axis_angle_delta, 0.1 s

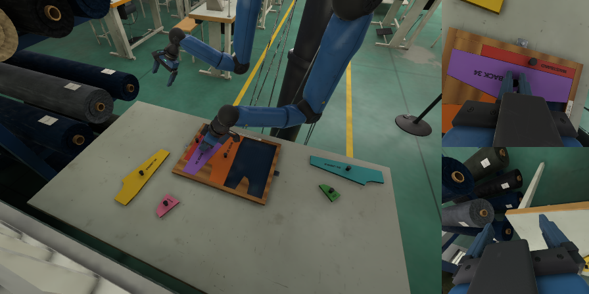R 436 -422 128, 43 -25 -87, -33 85 -41, 94. L 451 31 33, 30 -37 -88, -76 -65 1, 15. Base. Camera 680 545 684, -34 -55 -76, -85 53 -1

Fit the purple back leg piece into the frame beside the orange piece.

right position: 0.0 0.0 0.0; rotation: -0.65 -0.76 0.00 0.5; gripper: 5.4
left position: 0.0 0.0 0.0; gripper: 4.2
base: 0.0 0.0 0.0
